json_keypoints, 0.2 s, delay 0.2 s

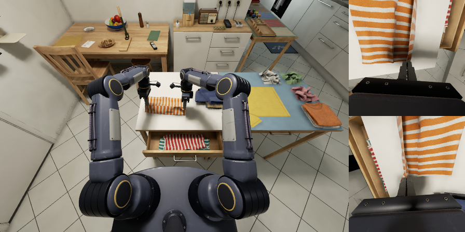R 573 -69 897, -24 2 -97, 97 -9 -24, 1. L 600 186 897, -24 2 -97, -97 9 24, 2. Base. Head 0 56. Camera 46 0 1571, 56 0 -83, 0 -100 0
{"right": {"points": [601.7, -71.8, 1013.6, 563.1, -68.3, 899.5, 583.6, -70.2, 894.5]}, "left": {"points": [628.6, 183.5, 1013.4, 589.0, 186.5, 899.6, 610.0, 184.7, 894.3]}, "base": [0.0, 0.0, 0.000], "head": [-0.001, 0.979]}

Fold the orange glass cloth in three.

{"right": {"points": [601.8, -73.6, 1013.8, 563.0, -70.1, 899.8, 584.1, -72.1, 894.6]}, "left": {"points": [627.9, 183.6, 1012.4, 588.6, 186.7, 898.6, 609.0, 184.9, 893.4]}, "base": [0.1, -0.1, 0.000]}
